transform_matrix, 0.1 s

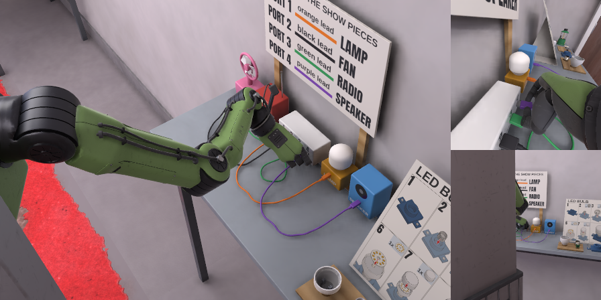R 350 -639 28, 20 -38 -90, -88 -48 1, 4, tips 14 34 105, 18 61 109, 7 45 63, -10 43 56. Base. Camera -596 -464 1127, 67 1 -74, -7 -99 -8
matrix: 0.433 -0.880 0.197 0.350 -0.793 -0.475 -0.381 -0.639 0.429 0.008 -0.903 0.028; gripper: 0.004; thumb: 0.014 0.034 0.105; index: 0.018 0.061 0.109; middle: 0.007 0.045 0.063; ring: -0.010 0.043 0.056
base: 0.000 0.000 0.000

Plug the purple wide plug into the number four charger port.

matrix: 0.432 -0.879 0.203 0.354 -0.795 -0.477 -0.376 -0.644 0.427 0.001 -0.904 0.028; gripper: 0.000; thumb: 0.019 0.047 0.099; index: 0.021 0.044 0.099
